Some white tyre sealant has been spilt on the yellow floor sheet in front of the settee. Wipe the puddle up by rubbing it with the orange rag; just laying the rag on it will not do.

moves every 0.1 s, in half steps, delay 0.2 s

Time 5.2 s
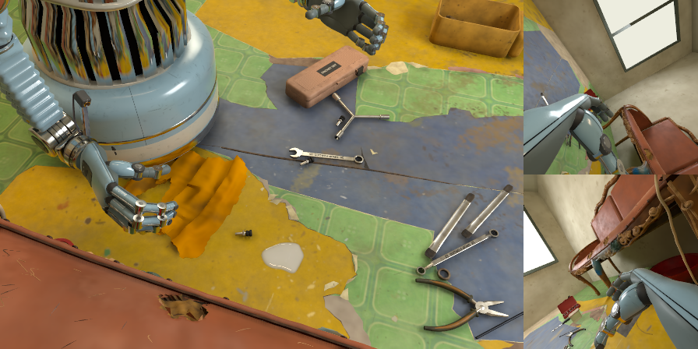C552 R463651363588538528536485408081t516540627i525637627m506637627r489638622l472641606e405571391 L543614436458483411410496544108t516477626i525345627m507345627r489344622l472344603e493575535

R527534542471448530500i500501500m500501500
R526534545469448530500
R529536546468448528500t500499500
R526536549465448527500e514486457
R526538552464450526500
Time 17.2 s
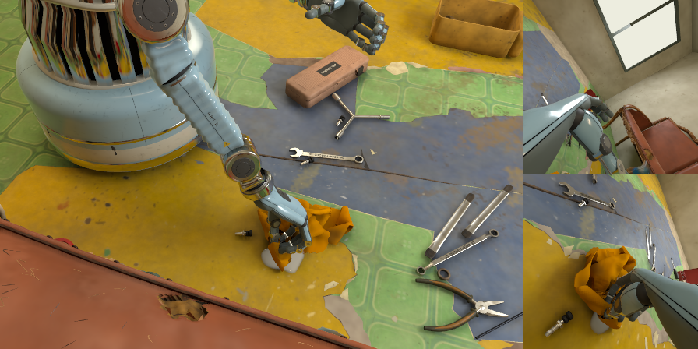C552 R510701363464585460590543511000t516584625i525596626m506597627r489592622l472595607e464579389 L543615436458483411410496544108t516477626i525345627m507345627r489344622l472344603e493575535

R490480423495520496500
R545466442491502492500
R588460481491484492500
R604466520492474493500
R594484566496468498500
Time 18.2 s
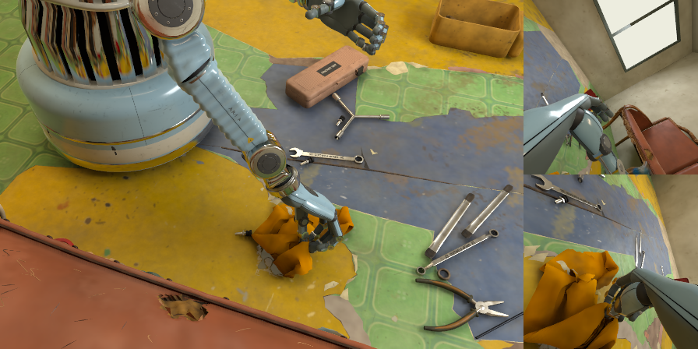C552 R528695365475584452590539521000t516584624i525596626m506597627r489592622l472595607e470577388 L543615436458483411410496544108t516477626i525345627m507345627r489344622l472344603e493575535

R425530498505512509500
R443508434501530502500
R441500402500540500500
R435498401500540500500
R433496405500540500500
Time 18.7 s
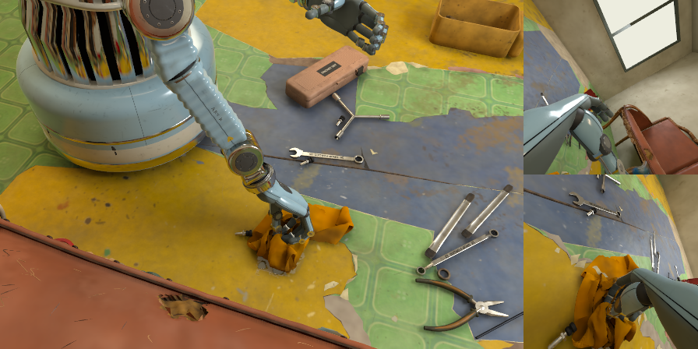C552 R512702368467584458589543516000t516584624i525596626m506597627r489592622l472595607e465579391 L543615436457483411410496544108t516477626i525345627m507345627r489344622l472344603e493575535

R444492412499536498500
R493478425494520494500
R545466442491502492500
R586464480492484493500
R602470520493472495500
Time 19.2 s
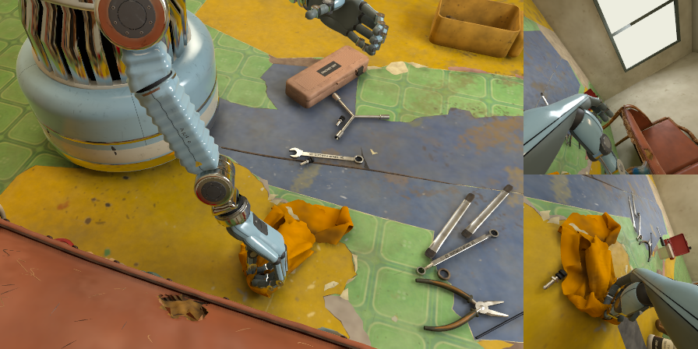C552 R504698344460585466591540491000t515584624i525596626m506597627r489592622l472595607e461578383 L543615436457483411410496544108t516477626i525345627m507345627r489344622l472344603e493575535

R590486563496468498500
R564504597498466501500
R540516616502464503500
R518522622505466504500
R484530607505474509500
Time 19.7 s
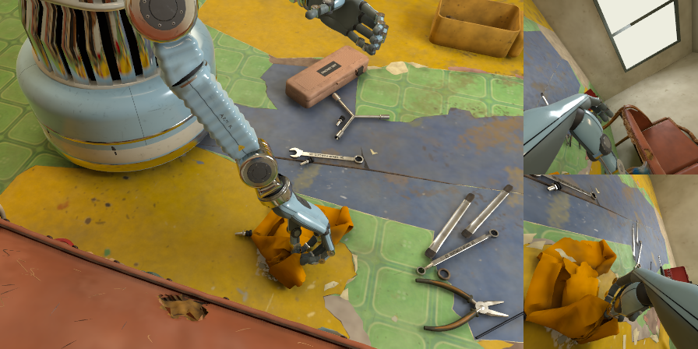C552 R524695359471584455591539514000t515584624i525596626m506597627r489592622l472595607e468577386 L543615436458483411410496544108t516477626i525345627m507345627r489344622l472344603e493575535

R453534578506484510500
R439524506504508507500
R437512439504530502500
R433504405501540502500
R434498402501542502500
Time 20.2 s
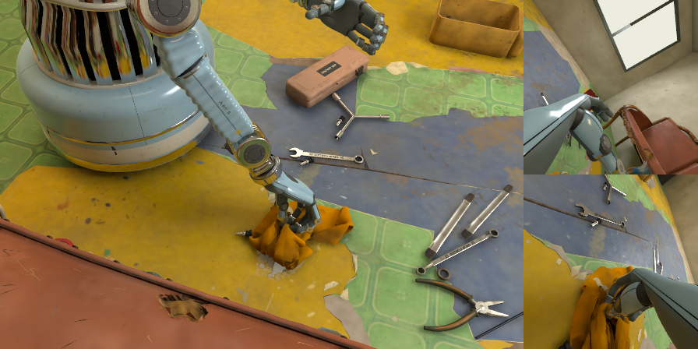C552 R516702374470584455587544524000t515585624i525596626m506597627r489592622l472595607e467579393 L543615436458483411410496544108t516477626i525345627m507345627r489344622l472344603e493575535

R433496405500540500500
R445492409496534498500
R500476421493518495500
R551464436491502492500
R552470463
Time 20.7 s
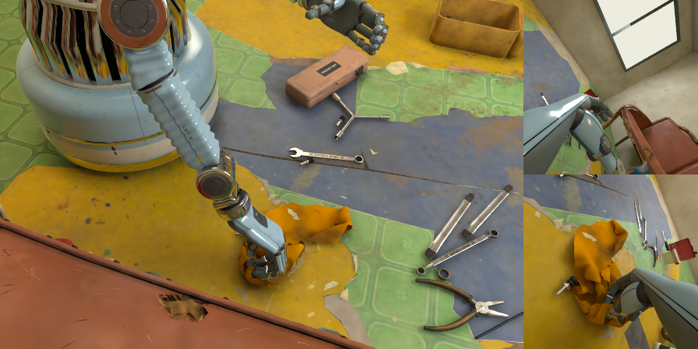C552 R500701350457585468590543493000t515585624i525596626m506597627r489592622l472595607e460579386 L542615436457483411410496544108t516477626i525345627m507345627r489344622l472344603e493575535

R518488487
hold
R500500500497498499500
hold
R500500500500500500500
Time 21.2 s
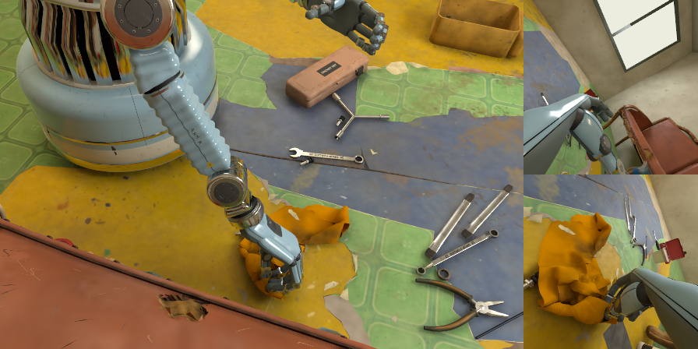C552 R508696343461585464592539492000t515585624i525596626m506597627r489592622l472595607e462577382 L543615436458483411410496544108t516477626i525345627m507345627r489344622l472344603e493575535

hold
hold
hold
R563478509495486496500
R619460526491472492500
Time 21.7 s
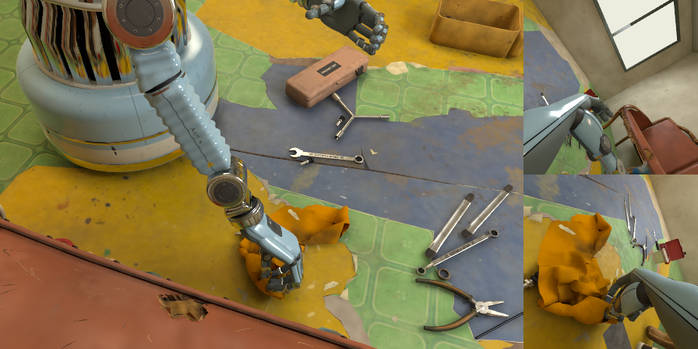C552 R508696343461585464592539492000t515585624i525596626m506597627r489592622l472595607e463577382 L543615436458483411410496544108t516477626i525345627m507345627r489344622l472344603e493575535

R614472561494466494500
R570498593500466500500 L500500500
R540514613502466503500
R516522618503468505500
R474534594507480508500
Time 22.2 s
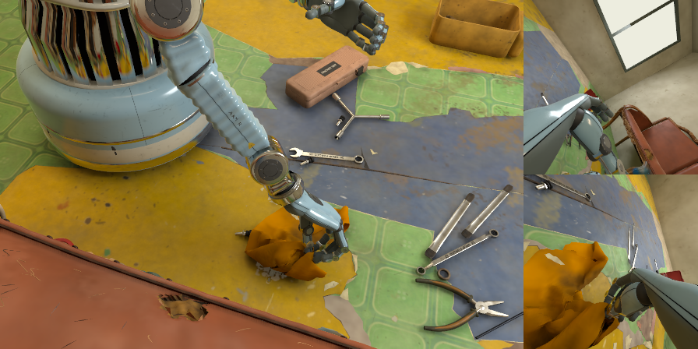C552 R531692361476584452591537519000t515585624i525596626m506597627r489592622l472595607e471576387 L543615436458483411410496544108t516477626i525345627m507345627r489344622l472344603e493575535

R438540557508494509500
R422530492505512509500
R424516440503530505500
R429506410502538503500
R435500404501538502500
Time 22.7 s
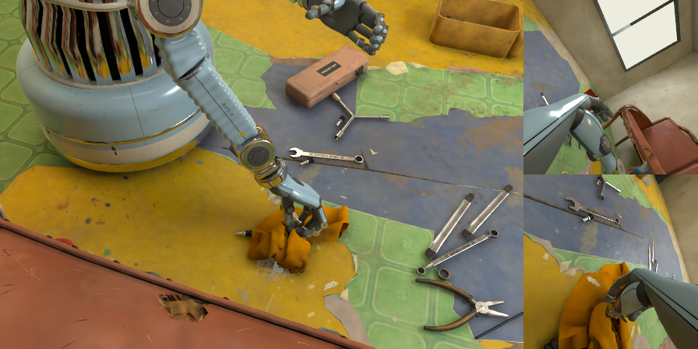C552 R519700371471584455588542522000t515585624i525596626m506597627r489592622l472595607e468579392 L543615436458483411410496544108t516477626i525345627m507345627r489344622l472344603e493575535

R446492407499536498500
R464484410495530496500
R508472422493516492500
R555460440491500492500
R591458477491486492500
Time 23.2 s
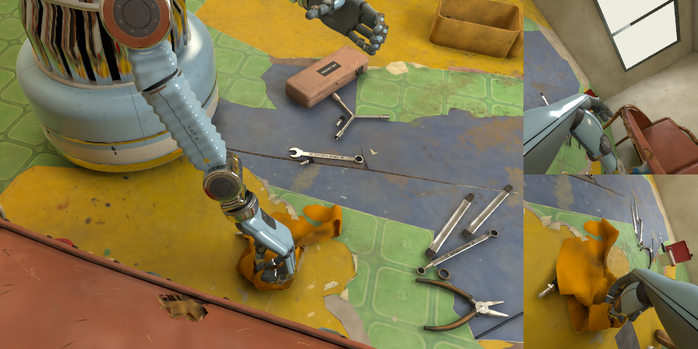C552 R505698347460585465591541493000t515585624i525596626m506597627r489592622l472595607e461578384 L543615436457483411410496544108t516477626i525345627m507345627r489344622l472344603e493575535

R601466518492476493500
R587484563496470498500
R562502594500468500500
R537516611502468503500
R515524616504470507500
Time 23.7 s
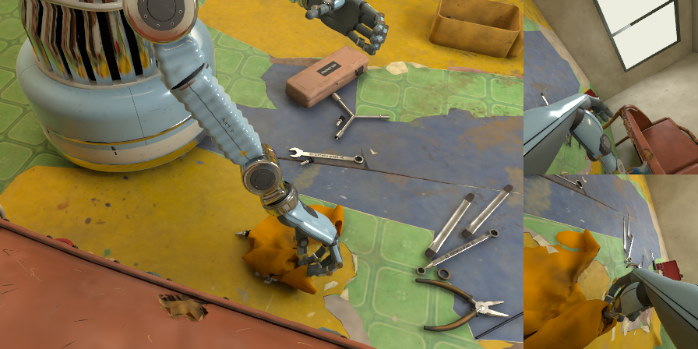C552 R527691350472584454593536508000t515585624i525596626m506597627r489592622l472595607e469575383 L543615436458483411410496544108t516477626i525345627m507345627r489344622l472344603e493575535

R472538607506476510500
R434546582507486512500
R424534512507508508500
R434514441504530502500 L500498500
R434502407501540502500
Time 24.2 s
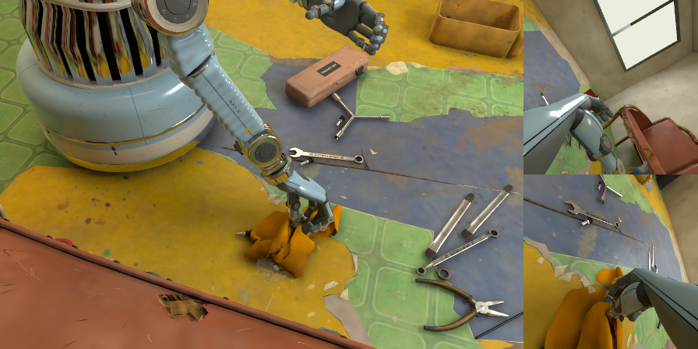C552 R522700376474584453586542528000t515585624i525596626m506597627r489592622l472595607e470578392 L543615436458483411410496544108t516477626i525345627m507345627r489344622l472344603e493575535

R432500403501540502500
R436496403500538500500
R454488409496532498500
R500474421493516495500
R554460438491500492500
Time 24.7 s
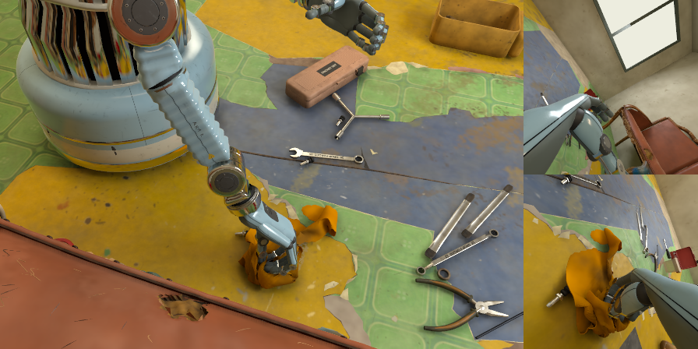C552 R504700352460585465591542497000t515585624i525596626m506597627r489592622l472595607e462578386 L543614436457483411410496544108t516477626i525345627m507345627r489344622l472344603e493575535

R594458478491486492500
R603466519492476493500
R591484565495468496500
R564502597500466500500
R539516614502466503500
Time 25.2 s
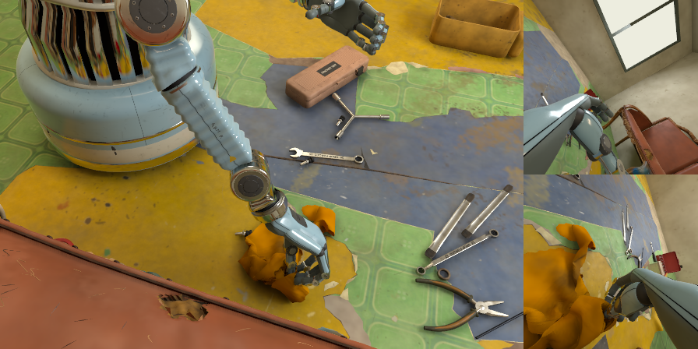C552 R525691348470584455593536506000t515585624i525596626m506597627r489592622l472595607e468576383 L543614436458483411410496544108t516477626i525345627m507345627r489344622l472344603e493575535

R526516617505470504500
R518492587511486507500
R517466553516502512500
R516454539519508512500
R519444537519510512500e481490463
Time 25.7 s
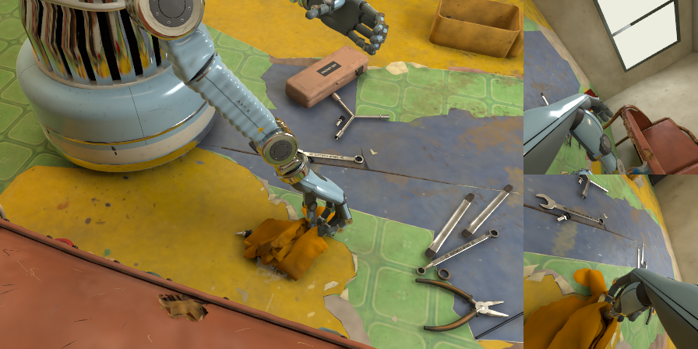C552 R532692372475585455588539525000t515585624i525596626m506597627r489592622l472595607e469577388 L543614436458483411410496544108t516477626i525345627m507345627r489344622l472344603e493575535

R521418536522512515500e475486457
R523390535523512516500e478478446
R521374532522512515500
R518374527520510514500
R513392518516508512500
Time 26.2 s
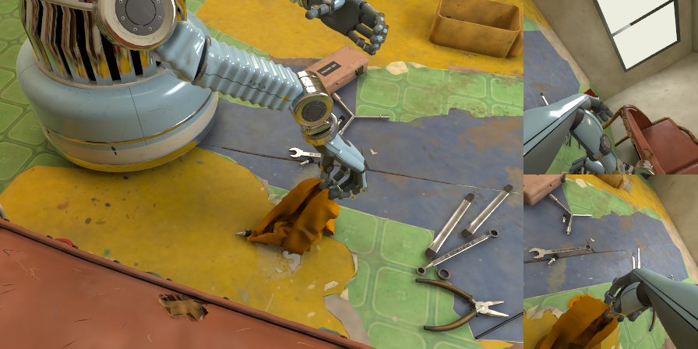C552 R537670383460588474585546524000t515585624i525596626m506597627r489592622l472595607e462574375 L543614436457483411410496544108t516477626i525345627m507345627r489344622l472344603e493575535

R509416511512506509500
R505452504
hold
R501498497501502502500
hold
